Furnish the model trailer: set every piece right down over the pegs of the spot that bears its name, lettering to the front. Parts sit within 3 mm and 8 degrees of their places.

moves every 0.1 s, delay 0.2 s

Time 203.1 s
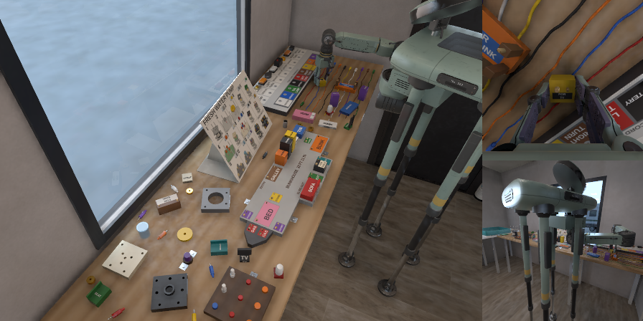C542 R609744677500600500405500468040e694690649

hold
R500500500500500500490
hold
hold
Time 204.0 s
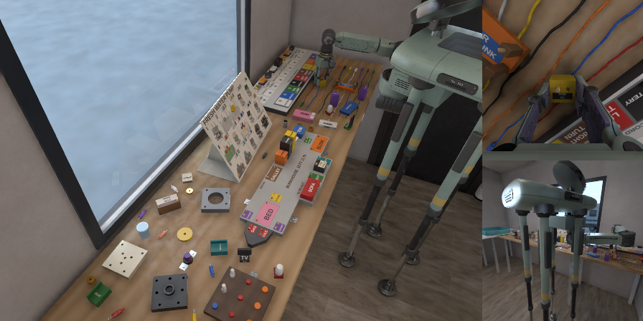C542 R609743677500600500405500468039e694690649

R498460488500502500500
R496469470500505500500
R494480452500509500500
R492489439499512500500
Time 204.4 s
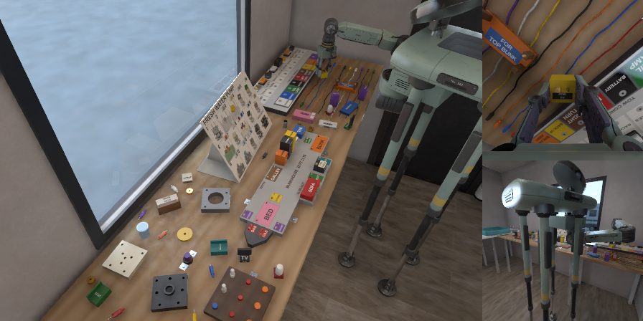C542 R608727673500600500404500471039e694683648

R490495436499514500500
R488499434499516500500
R487500433499518500500
R487500433498519500500
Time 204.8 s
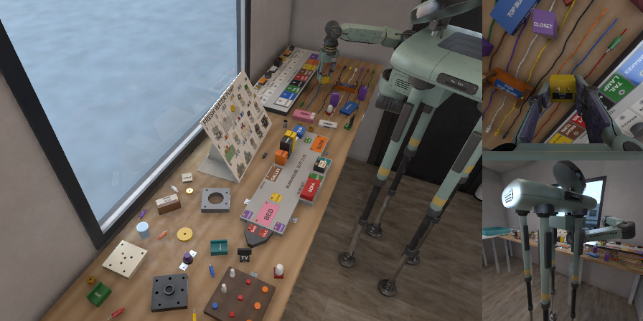C542 R605723648500600501401500489039e695676645

R486500435498520500500e476483503
R484501435499521500500e465494510
R483501435499522500500e455501514
R482500435499523501500e445502513
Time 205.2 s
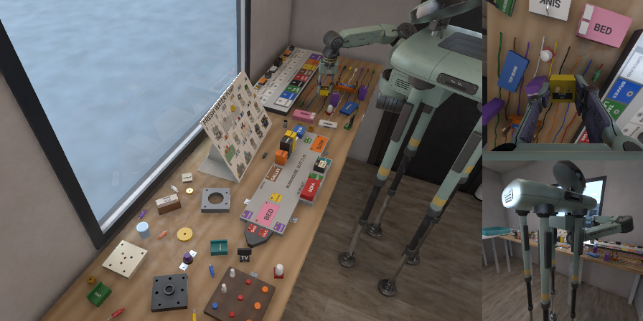C542 R600723619501600501402500518039e687667645

R481500435499524501500e436500509
R480500436499524500500e429501505
R478500436499524500500e421503498
R477500437499524501500e420503489
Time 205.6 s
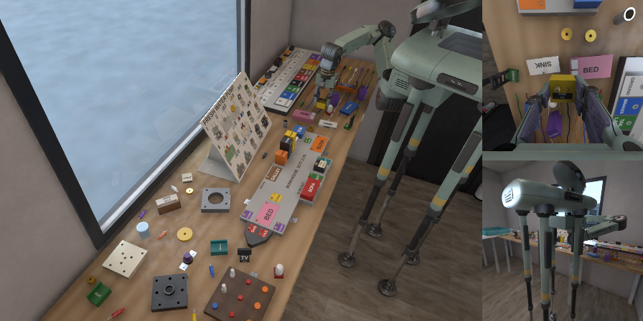C542 R592723591500600501414500550039e664667650

R476500437499525501500e422501481
R475500438499525501500e424502472
R474500437499525501500e426504464
R473500437499525501500e431506458
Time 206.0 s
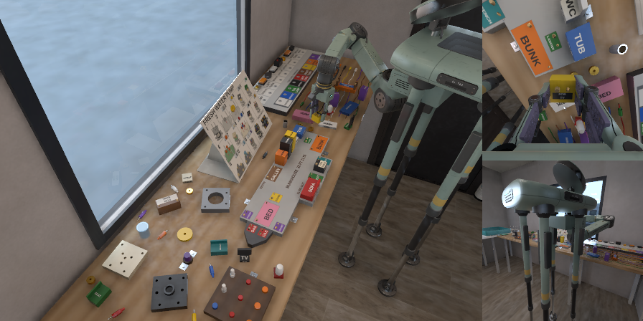C542 R583723564500600501437500578039e629666644

R472500439499525501500e438507454
R470501440499524501500e446505450
R470501440499523501500e455500446
R469500440499523501500e459507444
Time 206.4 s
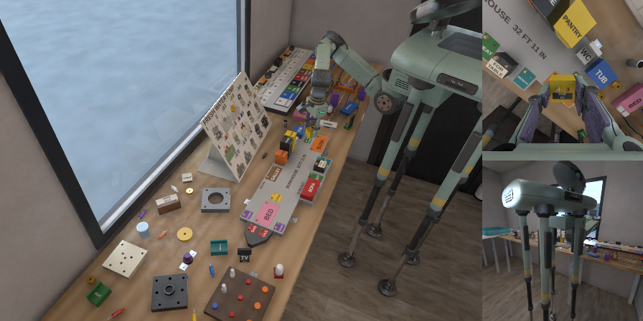C542 R572723537500600501470499595039e599668626

R468500440499522501500e465507443
R467501442499520501500
R465501441500520501500
R463501442499519501500
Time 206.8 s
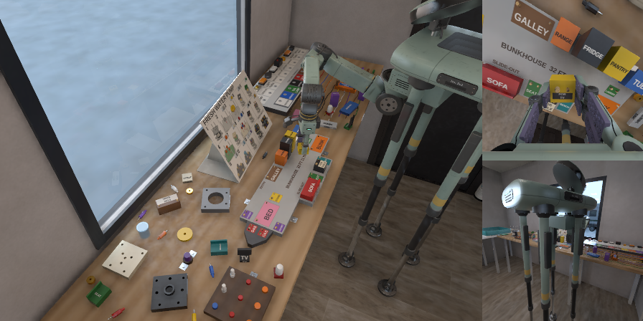C542 R559723511501600500503500600039e581670601

R463502443499517501500
R462503443499516502500
R462507445500514502500
R466514453500511502500
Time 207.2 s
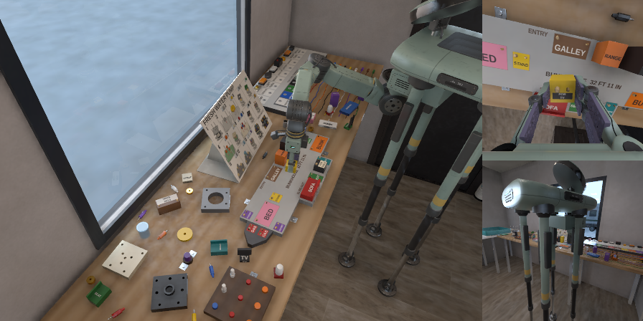C542 R544723486502600500530499595039e574669574

R472521463499508502500
R483525480499504502500
R492526493
R497517500
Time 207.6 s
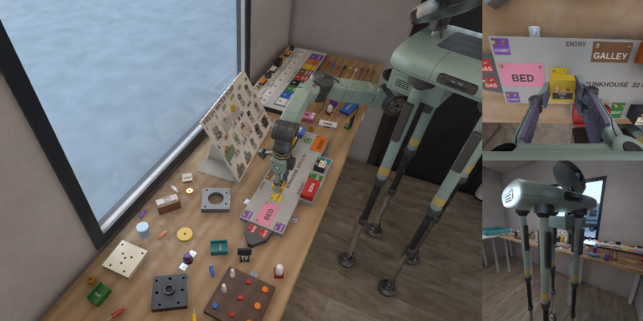C542 R532730467501600500544500590039e574675548

hold
hold
hold
R500501501
R500503502500501500500
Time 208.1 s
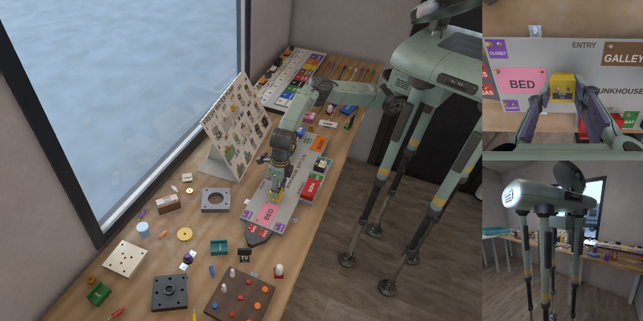C542 R531735466500600500544500590039e573679546

R500504501
R500505500
R500506500
R500506500
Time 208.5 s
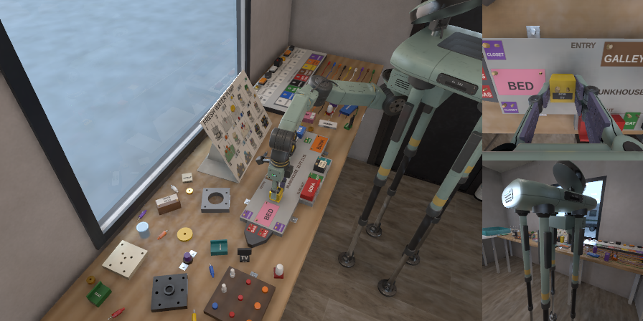C542 R531737467500600500545500589039e573679547

R500505501
hold
hold
R499500500500500500510
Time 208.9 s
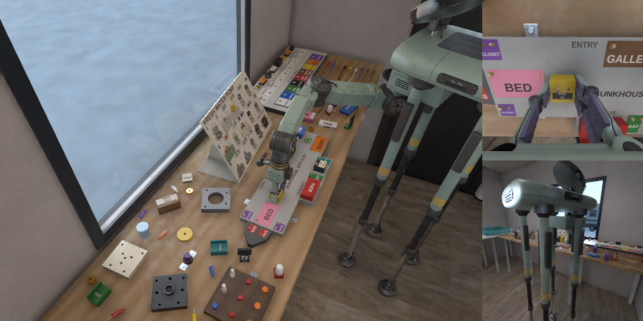C542 R531739467500600500544500590039e573680547

R499500500500500500508
R500500500
hold
hold
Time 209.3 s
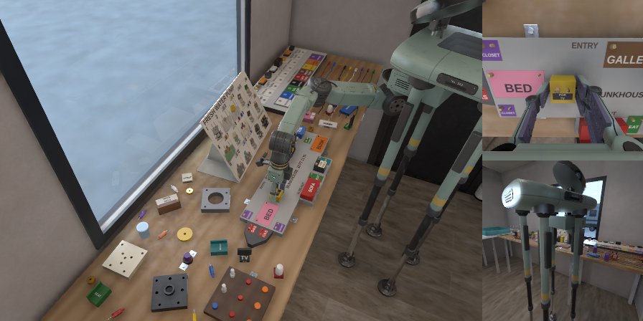C542 R531739467500600500545500590047e573680547

hold
R500487500
R501473502
R506464509
R512465520500500500514
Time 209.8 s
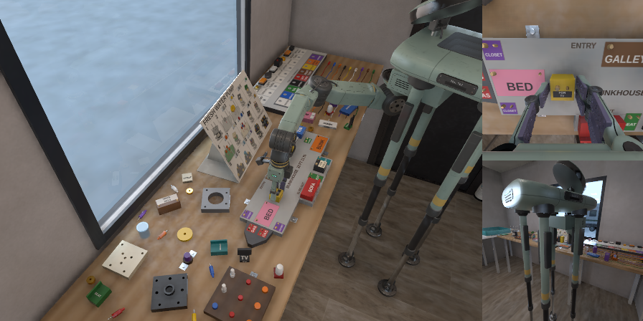C542 R531735467500600500545500590047e573680547

R520472536
R527481549
R530490555e505488563
R532495557e509492564
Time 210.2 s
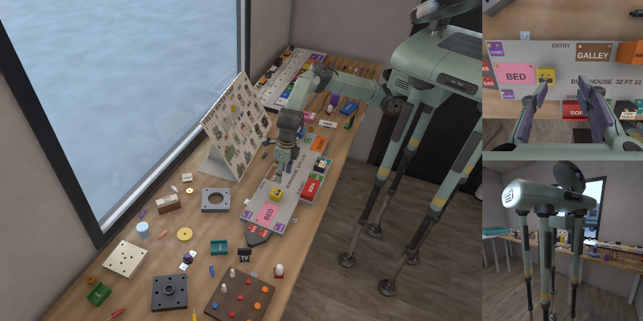C542 R537722478499600499545501590057e574671558

R533499556501500498500e508506561
R533500555e511510559
R532500557e517507559
R532499557e524503558
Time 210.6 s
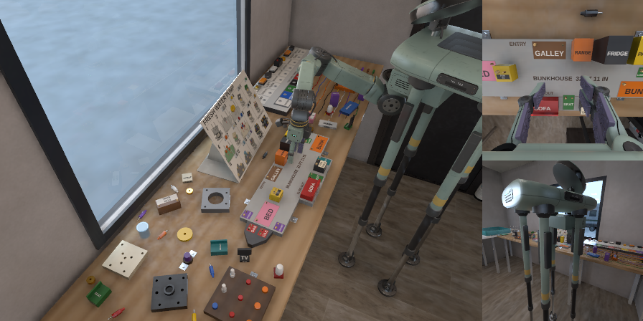C542 R551720502499600500545501590061e577668585

R532500556
R532501555
R532500556
R533499557
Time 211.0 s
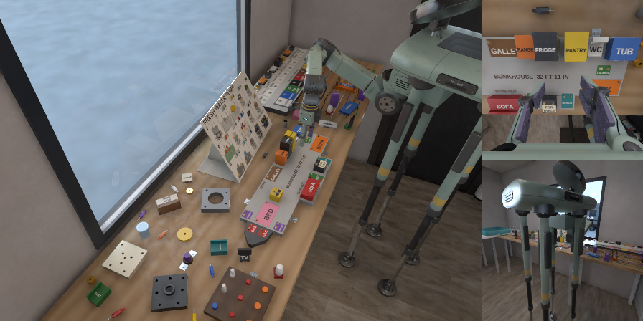C542 R564719527499600500545501589061e587669611

R532499556
R532500556
R532500557
R532500556e565511537
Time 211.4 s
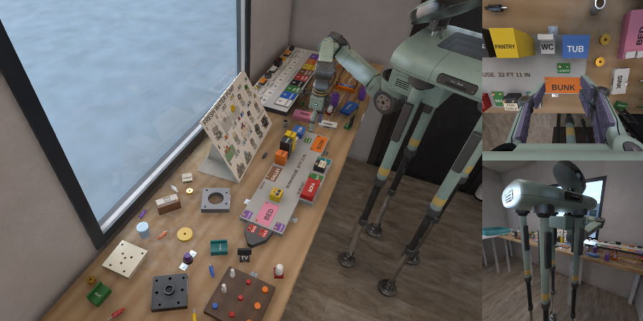C542 R578719551499600500545501590061e605672633

R531499555e577501531
R532499557e584501524
R532499556e585502514
R532500556e590499504
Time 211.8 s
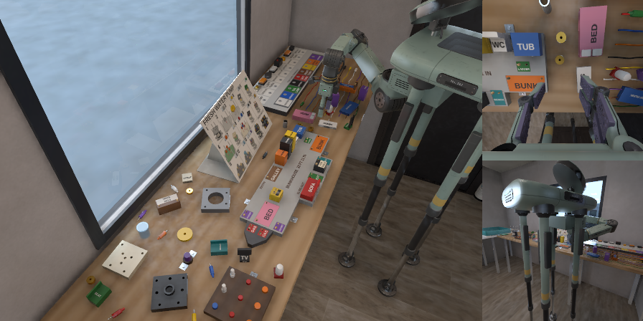C542 R591719575499600500545501589061e634676649

R532499555e590496493
R533499557e588495483
R532499556e578496476
R531499557e568499473
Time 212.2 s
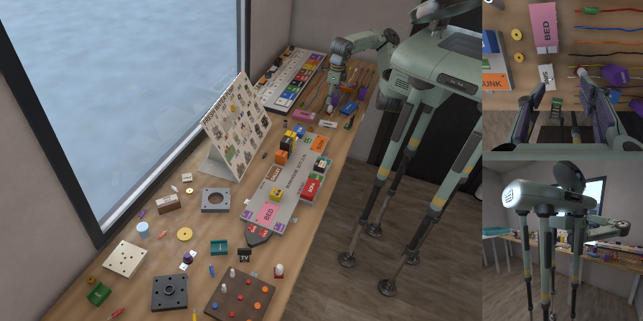C542 R605719600499600500545501590061e672677652

R531499557e559498470
R532499557e550499470
R532500556e540496470
R532500557e532498474
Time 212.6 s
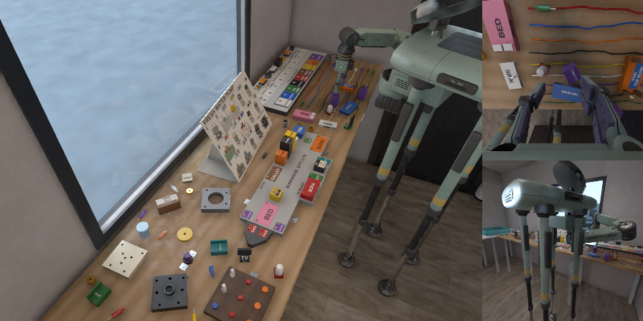C542 R618718624500600499545501590061e703676641

R531501556e524494477
R531503556e518499483
R530508554e512508491
R526513548
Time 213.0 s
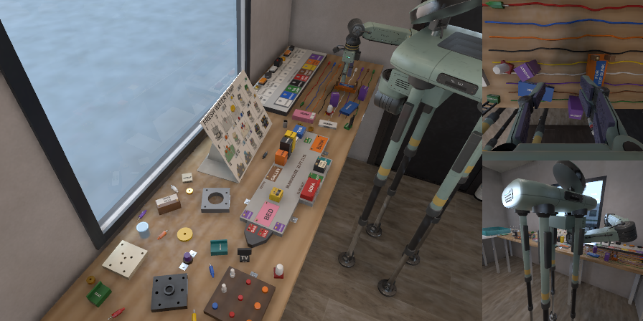C542 R631719648500600499545501590061e717675630

R517518532
R508520517
R502513506
hold
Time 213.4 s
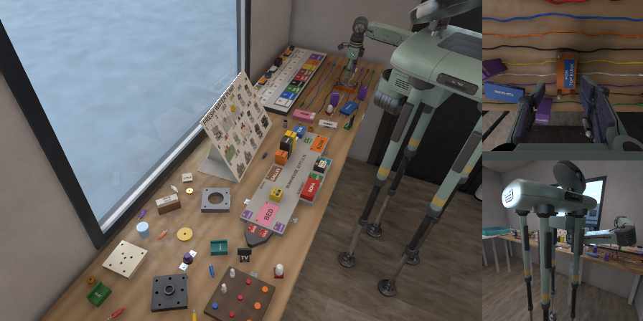C542 R641725665500600499545501590061e721680628

hold
R500500500500500500500
R500502501
R500510502
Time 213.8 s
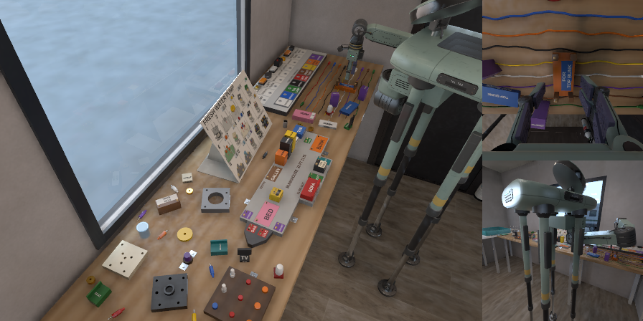C542 R641727666500600500545500590061e722682628

R500520502500501500500
R500528502
R500531501
R500528500
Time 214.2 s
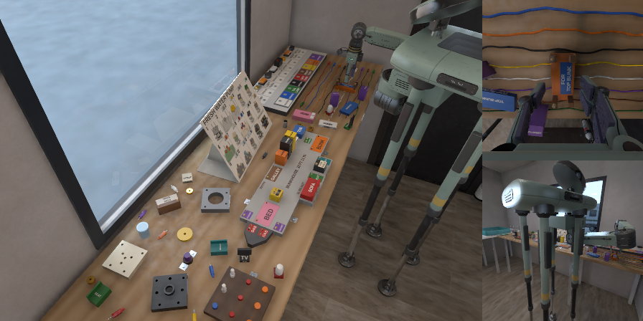C542 R641733666500600500545500589061e722684628

R500521500
R500511500
hold
hold
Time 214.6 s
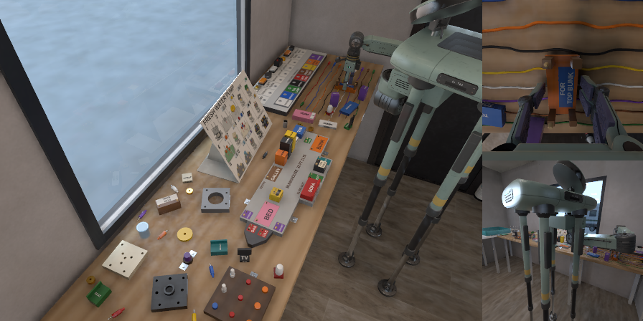C542 R641743666500600500545500589061e723689629

R500500500500500500482
hold
hold
hold
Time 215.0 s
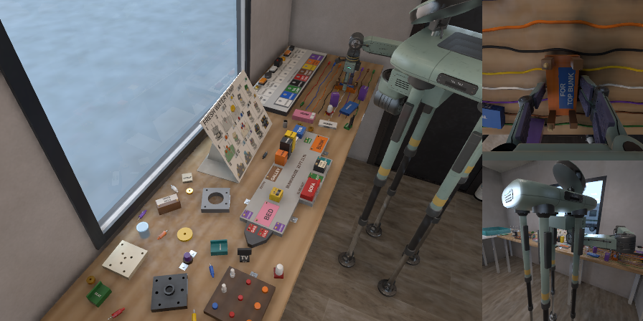C542 R641744666500600500545500589058e723690629

hold
hold
hold
hold
